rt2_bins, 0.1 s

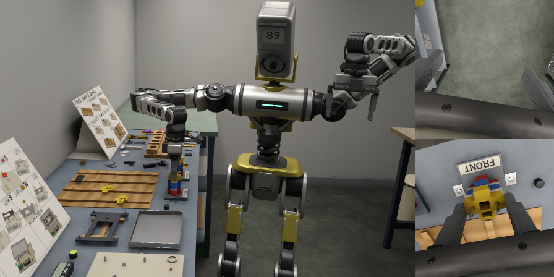R 309 -312 87, 0 -1 -100, 98 22 0, 54. L 326 238 351, 0 0 -100, 0 100 0, 110. Base. Camera 1494 40 595, -94 -19 -29, -21 98 4

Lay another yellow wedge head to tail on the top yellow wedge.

0 128 128 128 128 128 128 153 128 128 128 128 128 128 0 128 128 128
